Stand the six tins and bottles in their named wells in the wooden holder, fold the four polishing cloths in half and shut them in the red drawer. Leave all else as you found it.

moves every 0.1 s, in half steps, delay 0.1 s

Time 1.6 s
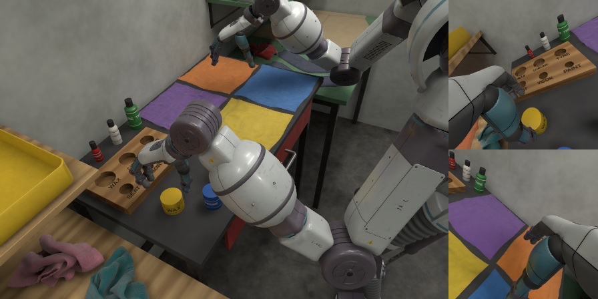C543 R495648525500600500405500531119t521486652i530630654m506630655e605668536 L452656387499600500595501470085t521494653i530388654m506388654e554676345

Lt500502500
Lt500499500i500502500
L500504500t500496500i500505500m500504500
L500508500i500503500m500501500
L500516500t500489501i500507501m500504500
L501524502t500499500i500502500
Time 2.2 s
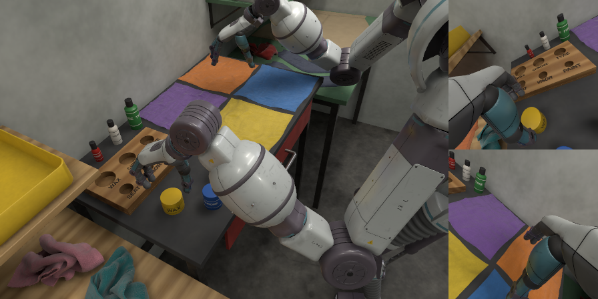C543 R495648525500600500405500531119t521486652i530630654m506630655e605668536 L452657387500600500595500470082t522493653i530391654m506390654e554676345

L503530501t500496500i500504500m500502500
L503532501t500503500i500498500m500501500
L502530499
L501530502t500503500
L501526502499498498500
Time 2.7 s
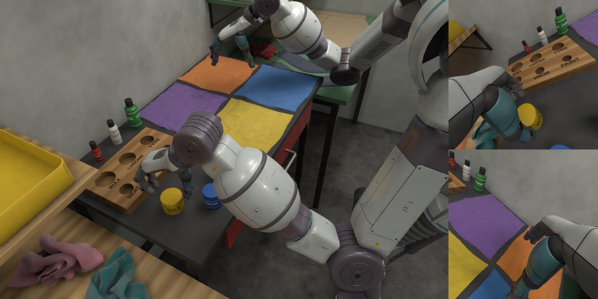C543 R495648525500600500405500531119t521486652i530630654m506630655e605668536 L452664387500600500595500470077t521490654i530393655m506392655e560678344

L501518502
L500510500500500500500
hold
hold
hold
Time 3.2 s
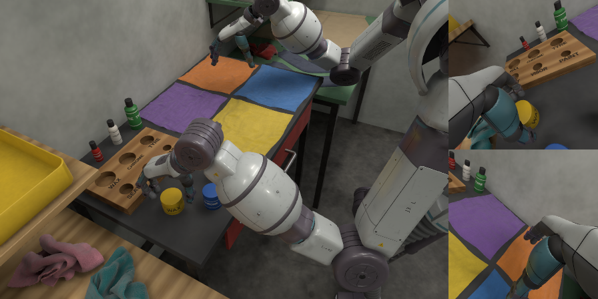C543 R495648525500600500405500531119t521486652i530630654m506630655e605668536 L452668387500600500596500470078t521491654i530393655m506392655e561679344

Lt500497500i500503500m500504500
Lt500496500i500504500m500505500
Lt500496500i500504500m500505500
Lt500496500i500504500m500505500
Lt500496500i500505500m500505500
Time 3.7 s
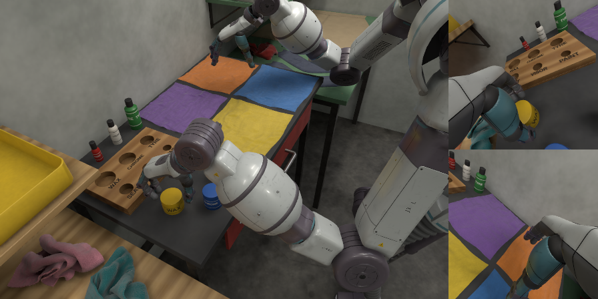C543 R495648525500600500405500531119t521486652i530630654m506630655e605668536 L452668387500600500595500470069t522487654i530397655m506398655e561679344

Li500505500m500505500
Lt500496500i500505500m500505500
Lt500496500i500505500m500505500
Lt500496500i500505500m500505500
Lt500496500i500506500m500505500
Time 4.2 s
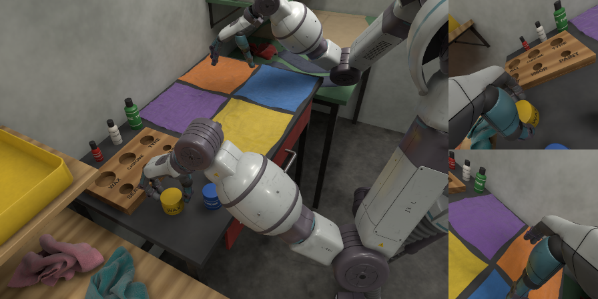C543 R495648525500600500405500531119t521486652i530630654m506630655e605668536 L452668387500600500595500470056t522482654i530405655m506406655e561679344

Lt500496500i500506500m500501500
Lt500501500i500506500
Lt500499500i500501500m500501500
Lt500492499i500504499m500504499
Lt501485498i500508498m500505499
Lt501482497i500511497m500506498
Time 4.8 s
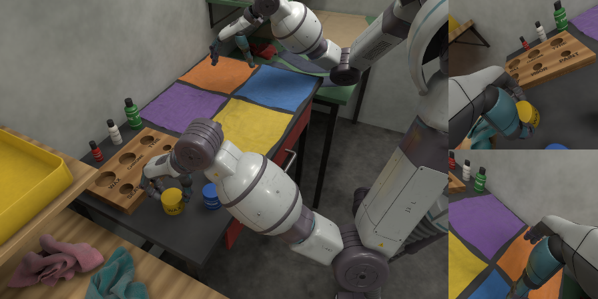C543 R495648525500600500405500531119t521486652i530630654m506630655e605668536 L452668387500600500595500470049t522479653i530411654m506408654e561679344

Li500510498
Lt501482497i500511498m500507498
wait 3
L500496500e498502507
L500490500
L501482502
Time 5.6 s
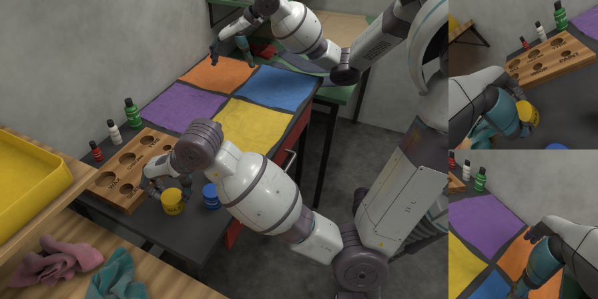C543 R495648525500600500405500531119t521486652i530630654m506630655e605668536 L452668387500600500595500470048t522479653i530411655m506409654e561679345

L500474500
L500464500
L498454501
L491452503
L480456509
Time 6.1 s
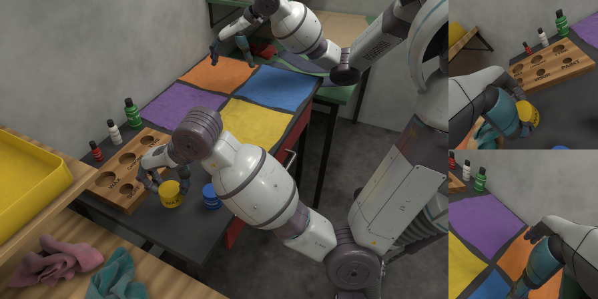C543 R495648525500600500405500531119t521486652i530630654m506630655e605668536 L452658388500600500595500470048t522479653i530411655m506409654e554676346

L463472515
L449484523
L439496526
L437498527501500502500
L438500529
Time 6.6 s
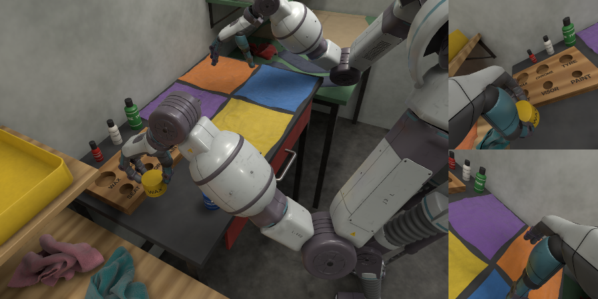C543 R495649525500600501405500531119t521486652i530630654m506630655e605668536 L439654393501600500595499470048t522479653i530411655m506409654e542671350

L436498529
L436498529e458478532
L436498529e461478533
L436500529
L436500529
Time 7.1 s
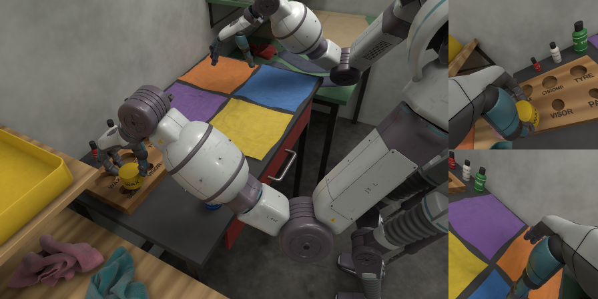C543 R495648525500600501405500531119t521486652i530630654m506630655e605668536 L424654400501600500595499470048t522479653i530411655m506409654e533667356

L436500528
L436498528
L440500528
L444502527
L456508520
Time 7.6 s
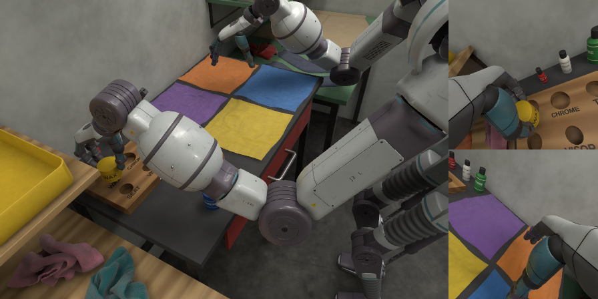C543 R495648525500600501405500531119t521486652i530630654m506630655e605668536 L408654407501600500595499470048t522479653i530411655m506409654e522659363

L469514513
L484520508
L491520505
L496516501
L498510501
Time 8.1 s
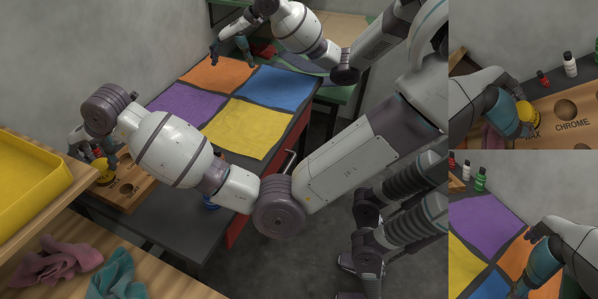C543 R495648525500600500405500531119t521486652i530630654m506630655e605668536 L402658410500600500595500470048t522479653i530411655m506409654e519656366

L500504500
hold
hold
hold
L500502500
L500506500
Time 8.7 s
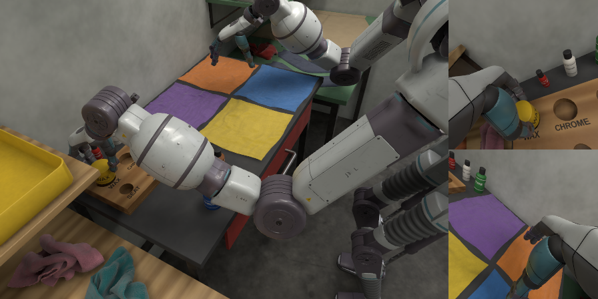C543 R495648525500600500405500531119t521486652i530630654m506630655e605668536 L401659410500600500595500470048t522479653i530411655m506409654e520657366

L500510500
L500510500
L500510500
L500510500
L500498500
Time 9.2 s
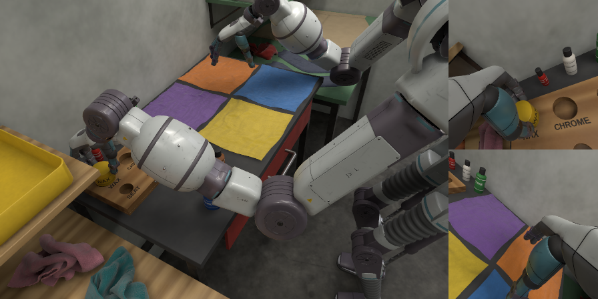C543 R495648525500600500405500531119t521486652i530630654m506630655e605668536 L401662410500600500595500470048t522479653i530411655m506409654e521658366

hold
hold
hold
hold
hold
hold
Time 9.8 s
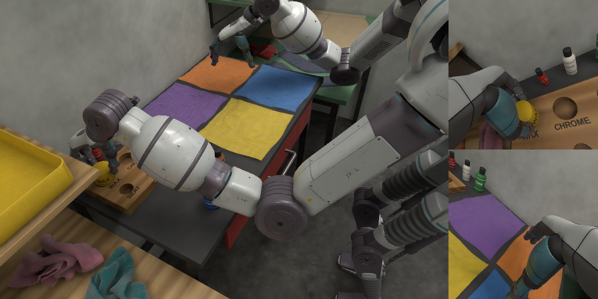C543 R495648525500600500405500531119t521486652i530630654m506630655e605668536 L401661410500600500595500470048t522479653i530411655m506409654e520657366

L501504502
L500508500
L500512500
L500510500
L502512499
L502512499
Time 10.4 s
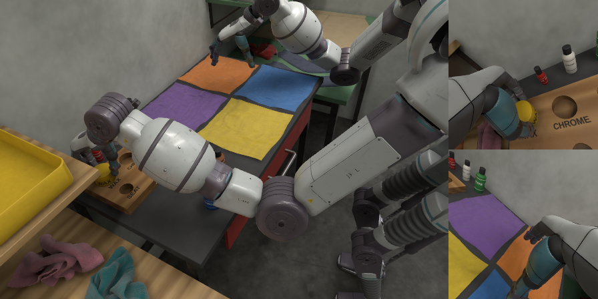C543 R495648525500600500405500531119t521486652i530630654m506630655e605668536 L401663410500600500595500470048t522479653i530411655m506409654e521658366

L500512500
L500510500
L500510500
L500510500
L500500500
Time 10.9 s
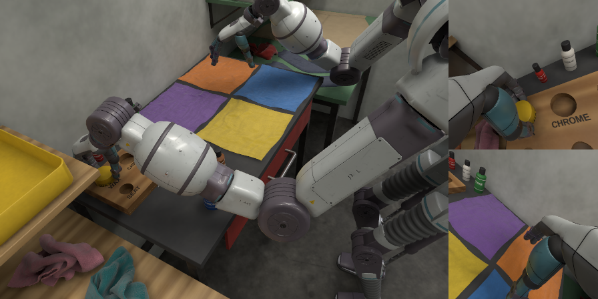C543 R495648525500600500405500531119t521486652i530630654m506630655e605668536 L401666409500600500595500470048t522479653i530411655m506409654e522659365

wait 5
Lt501484498i499510498m501506499
Lt500493499i499505499m500503499
Lt500501500i501500500m499500500
Li500499500m500499500
Li500499500
Lt501500500i500499500m500499500
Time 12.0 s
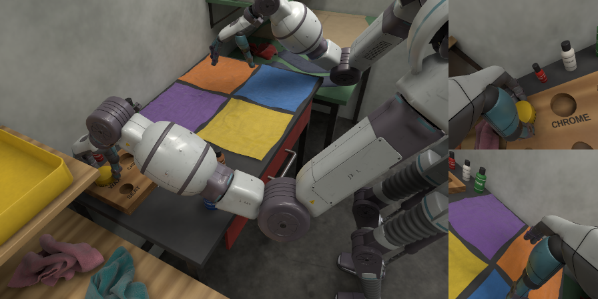C543 R495648525500600500405500531119t521486652i530630654m506630655e605668536 L401666409500600500595500470052t522481653i530409655m506407654e522659365

Lt500501500i500498500m500498500
Lt500505500i500493500m500494500
Lt500509500i500488500m500491500
Lt500509500i500488500m500490500
Lt500505500
Lt500501500
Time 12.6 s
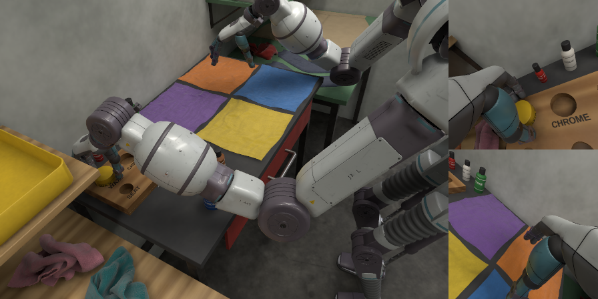C543 R495648525500600500405500531119t521486652i530630654m506630655e605668536 L401666409500600500595500470073t522490653i530396655m506396655e522659365

hold
hold
L500494500
L500490500
L500482500
L500476500
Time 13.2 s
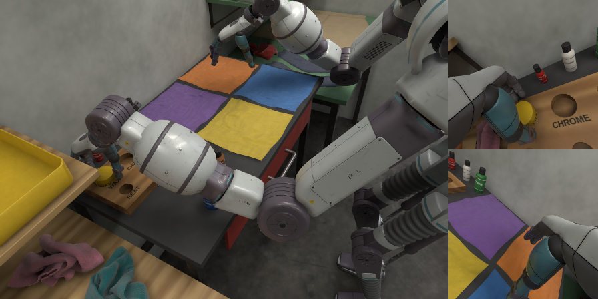C543 R495648525500600500405500531119t521486652i530630654m506630655e605668536 L401664410500600500595500470074t522490653i530395655m506395655e521658366

L500464500
L502456499
L508448497
L517448494
L536462489
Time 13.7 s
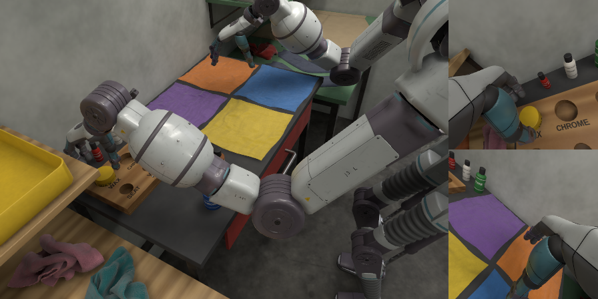C543 R495648525500600500405500531119t521486652i530630654m506630655e605668536 L402654409500600500595500470074t522490653i530395655m506395655e519656366

L558482485
L574496482
L580498480
L582500479
L582500479
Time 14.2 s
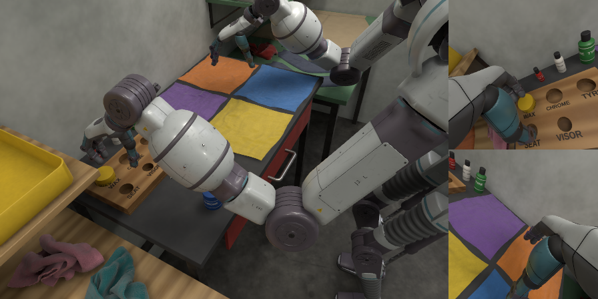C543 R495648525500600500405500531119t521486652i530630654m506630655e605668536 L419650405499600500596501470074t522490653i530395655m506395655e526662361

L582502479
L581502477
L581502477
L584500478e549526482
L582500479e550526484
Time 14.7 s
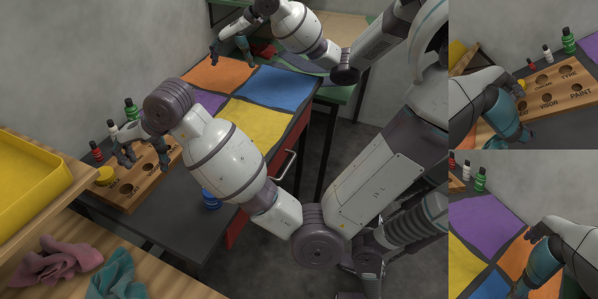C543 R495648525500600500405500531119t521486652i530630654m506630655e605668536 L440650399499600500596501470074t522490653i530395655m506395655e539670354

L582502479
L582502479
L584502478
L581502477
L580502480
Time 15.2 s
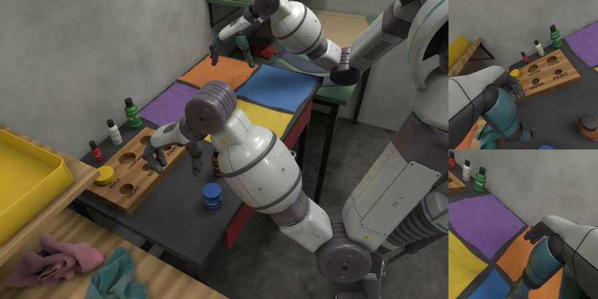C543 R495648525500600500405500531119t521486652i530630654m506630655e605668536 L463650393499600500596501470074t522490653i530395655m506395655e556677347

L574502482
L566506483
L548514487
L531520491
L516524496
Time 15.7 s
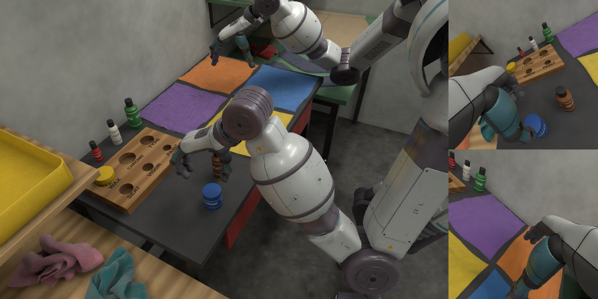C543 R495648525500600500405500531119t521486652i530630654m506630655e605668536 L477652390499600500596501470074t522490653i530395655m506395655e567680343

L508522499e522506503
L504518499e517506505
L500512500
L500506500
hold
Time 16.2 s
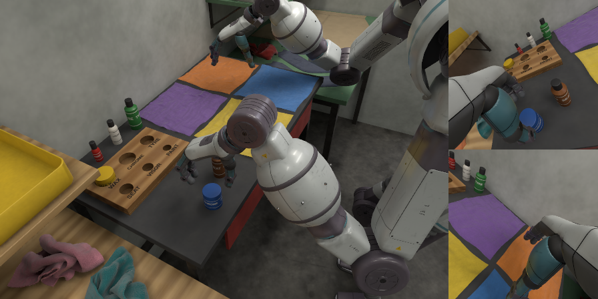C543 R495648525500600500405500531119t521486652i530630654m506630655e605668536 L479656389500600500596500470074t522490653i530395655m506395655e573682343

hold
hold
L500508500t500496500i500503500m500504500
L500514500i500502500m500501500
L500524500t500491500i499505500m500503500
L500528500t500498500i500502500
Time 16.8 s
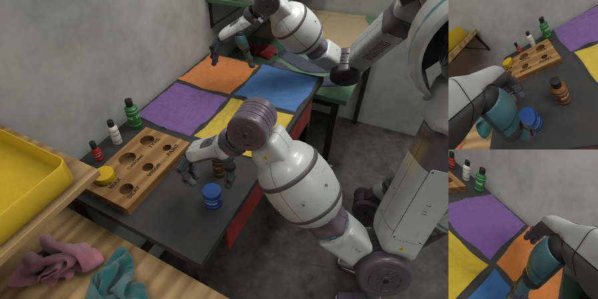C543 R495648525500600500405500531119t521486652i530630654m506630655e605668536 L479658389500600500596500470069t522486653i530397655m506397655e574682343

L500532500500502500500t500496500i500503500m500503500
L502532499t500502500i500499500m500501500
L502526499i500499500
L500518500i500499500
L500510500
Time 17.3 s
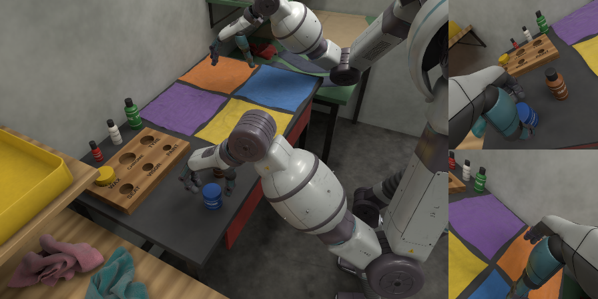C543 R495648525500600500405500531119t521486652i530630654m506630655e605668536 L479666389500600500595500469065t522484653i530399655m506399655e581684342

hold
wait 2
Lt500497500i500503500m500504500
Lt500495500i500505500m500505500
Li500505500m500505500
Lt500496500i500505500m500505500
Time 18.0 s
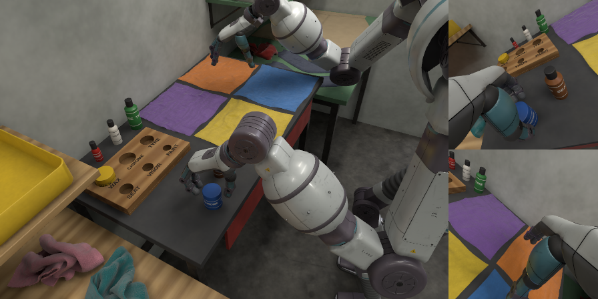C543 R495648525500600500405500531119t521486652i530630654m506630655e605668536 L479666389500600500595500470060t522482653i530401655m506402655e582684342

Lt500496500i500505500m500505500
Li500505500m500505500
Lt499496500i500505500m500505500
Lt499496500i500505500m500505500
Lt500496500i500505500m500505500
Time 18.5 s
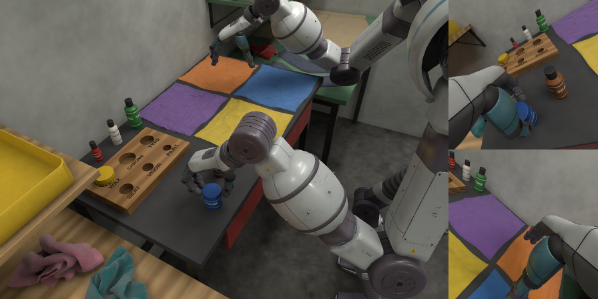C543 R495648525500600500405500531119t521486652i530630654m506630655e605668536 L479666389500600500595500470047t522477653i530409655m506410655e582684342

Lt500501500i500505500m500500499
Li500505500
Li500506500
Lt500494499i500502499m500502500
Lt501487498i500504499m500504500
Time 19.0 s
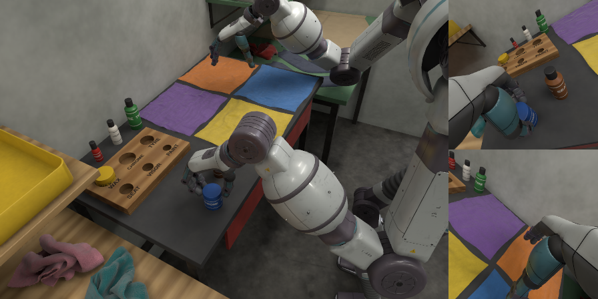C543 R495648525500600500405500531119t521486652i530630654m506630655e605668536 L479666389500600500595500470044t521478654i530417655m506411654e581684342

Lt501481497i500507498m500505499
Lt501482497i500509498m500506499
Lt501483497i500511497m500507498
Lt500488498i499507498m500506498
hold
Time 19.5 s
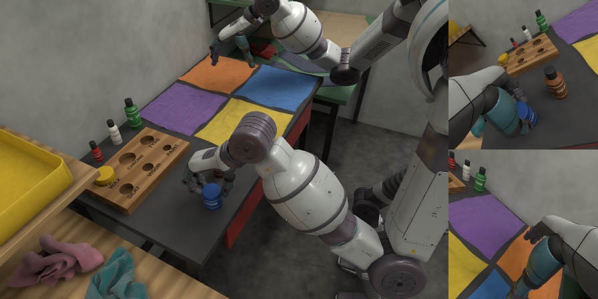C543 R495648525500600500405500531119t521486652i530630654m506630655e605668536 L479666389500600500595500470039t522474653i530417654m505411654e582684342

hold
L500496500m501505499
L500490500
L500484500
L500480500
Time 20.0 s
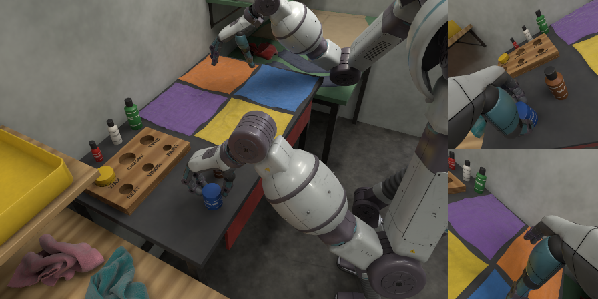C543 R495648525500600500405500531119t521486652i530630654m506630655e605668536 L479665389500600500595500470040t522474653i530417654m505411655e580683342

L500470500497500499500
L500462500t500486497i500508498m501507498
L498452501t501485497i500509498
L496448501t501483497i500510498m500508498
L488450507m500508498
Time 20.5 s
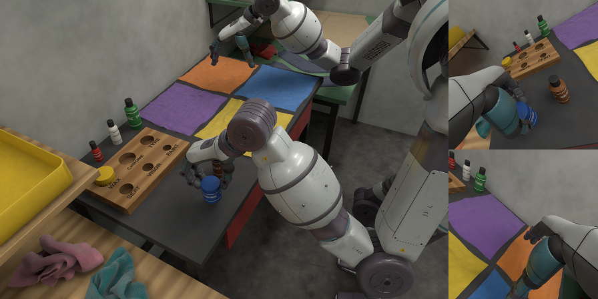C543 R495648525500600500405500531119t521486652i530630654m506630655e605668536 L479658389500600499595499470040t521474653i530417654m506411655e573682342

L472458512
L454476519500498500500e444486527
L437490525
L432498529
L429498528
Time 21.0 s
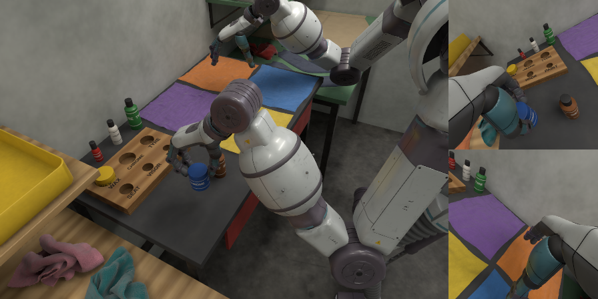C543 R495648525500600501405500531119t521486652i530630654m506630655e605668536 L468649394501600499596499470039t521474653i530417655m505411655e556677348

L429500528
L427500528
L427500528
L430500530
L434500535
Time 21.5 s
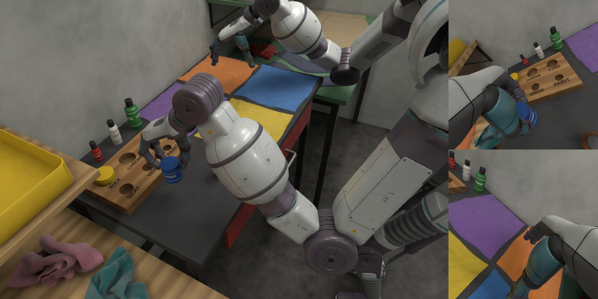C543 R495648525500600501405500531119t521486652i530630654m506630655e605668536 L452649400501600499596499470039t521474653i530417655m505411655e545673353

L437498542
L440498547
L442500551
L442500553
L442500553
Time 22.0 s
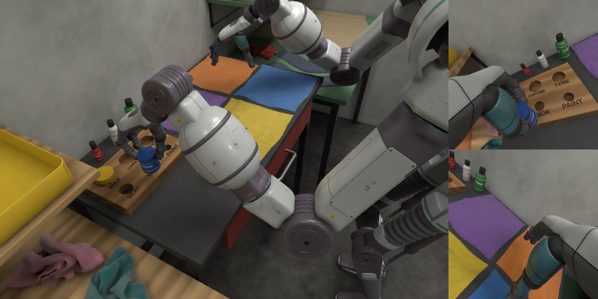C543 R495648525500600501405500531119t521486652i530630654m506630655e605668536 L434649412501600499596499470039t521474653i530417655m505411655e532666363

L442500551
L442500551
L446500549
L449502548e468474522
L459510538e472476499
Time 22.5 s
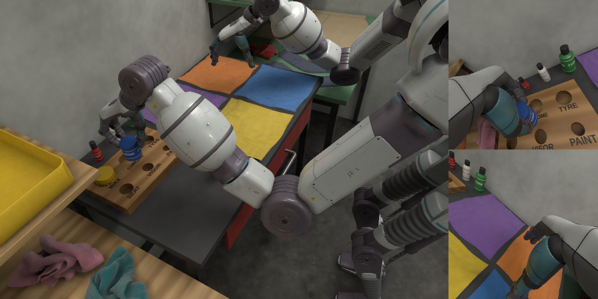C543 R495648525500600501405500531119t521486652i530630654m506630655e605668536 L419649425501600499595499470039t521474653i530417655m505411655e522659372

L467516527e482484492
L482526515503500501500
L492530507
L499528503
L500520500
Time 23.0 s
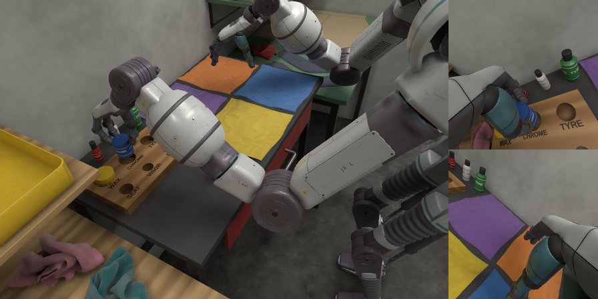C543 R495649525500600500405500531119t521486652i530630654m506630655e605668536 L413655430501600499595499470039t522474653i530417655m505411655e521658371

L500516500
L500512500
hold
hold
hold
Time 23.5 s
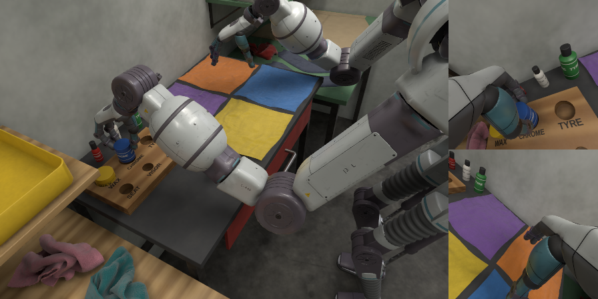C543 R495648525500600500405500531119t521486652i530630654m506630655e605668536 L413658430500600500595500470039t522474653i530417655m505411655e522659370

L500500500
L500504500
L500508500m501508497
L500512500
L500512500
L500510500
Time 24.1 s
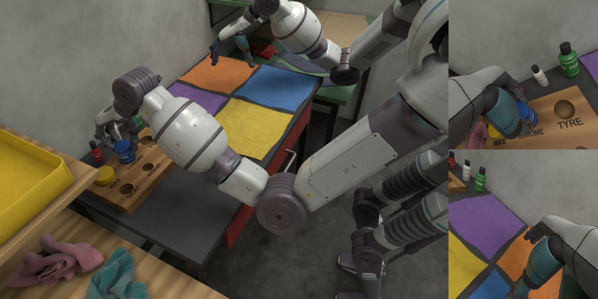C543 R495648525500600500405500531119t521486652i530630654m506630655e605668536 L413660430500600500596499470039t522474653i530417655m506412654e523660370

L500510500
L500510500
L500510500
L500510500
L500510500
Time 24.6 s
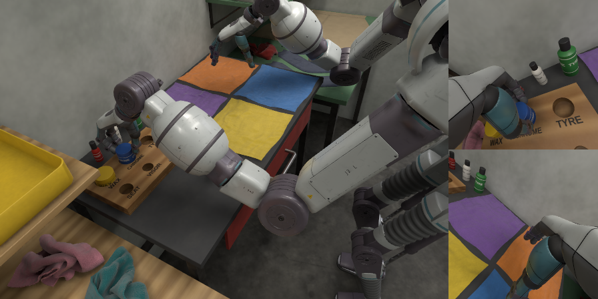C543 R495648525500600500405500531119t521486652i530630654m506630655e605668536 L413663430500600500595500470039t522474653i530417655m506412654e524661370

L502512499
L500510500
hold
hold
hold
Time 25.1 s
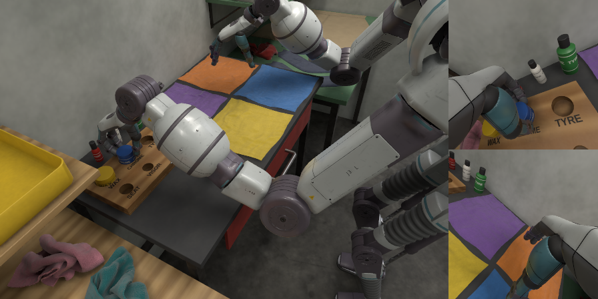C543 R495648525500600500405500531119t521486652i530630654m506630655e605668536 L413665430500600500595500470039t522475653i530418654m506412654e524661370

L500500500
hold
hold
hold
L500500500
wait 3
Lt501483497i499508498
Lt501492499i499504499m500504499
Lt500501500i501500500m500500501
Li500499500m500499500
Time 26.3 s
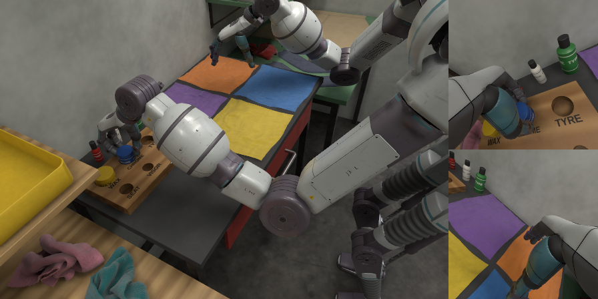C543 R495648525500600500405500531119t521486652i530630654m506630655e605668536 L413665430500600500595500470041t522476654i530417655m506412654e524661370

Li500499500
Lt500500499i500499500m500499500
Lt500501500i500498500m500498500
Lt500505500i500494500m500494500
Lt500508500i500488500m500491500
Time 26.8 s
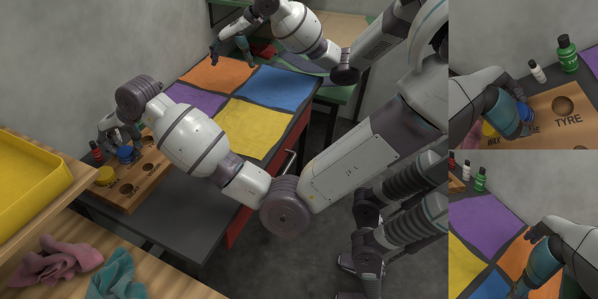C543 R495648525500600500405500531119t521486652i530630654m506630655e605668536 L413665430500600500595500470045t522478653i530415655m506409654e524661370

Lt500508500i500486500m500490500
Lt500504500m500494500
Lt500501500i499496500m500499500
Lt500499500
Lm500501500
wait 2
L500498500
L500496500
